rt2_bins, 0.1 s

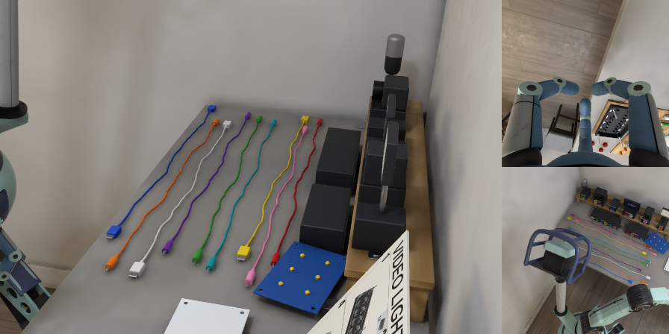R 420 -261 91, 0 0 -100, 100 7 0, 21, tips 0 -19 133, 16 9 132, -15 9 132. Base. Camera 1115 -650 652, -48 76 -45, 84 55 3

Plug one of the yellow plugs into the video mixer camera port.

0 128 128 128 128 128 128 216 128 128 128 128 128 128 128 128 128 133 137 131
